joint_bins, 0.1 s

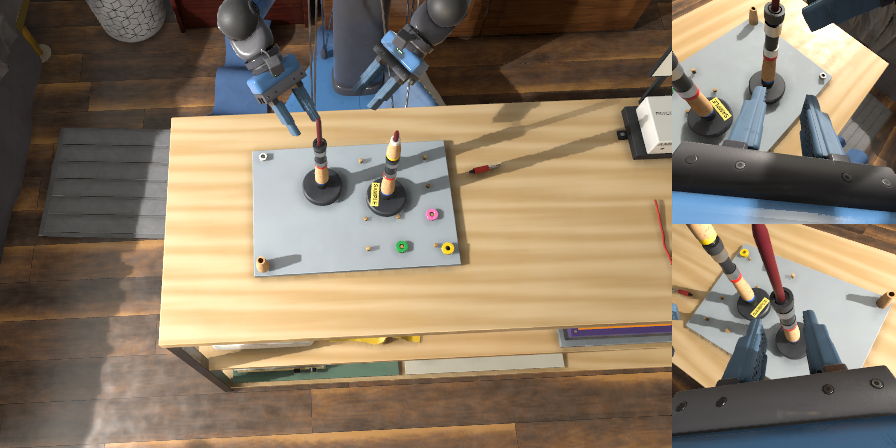R joints 11 -7 128 35 -84 139, 494 -167 233, 61 47 -64, 61 -79 0, 39. L joints -23 -11 126 29 -68 148, 433 -39 221, 46 -68 -57, -83 -56 0, 37. Torso joints 746. Base. Camera 1129 -135 1290, -37 2 -93, 5 100 0

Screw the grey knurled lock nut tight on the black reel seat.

128 128 127 128 129 127 104 128 128 127 128 128 128 100 135 128 128 128
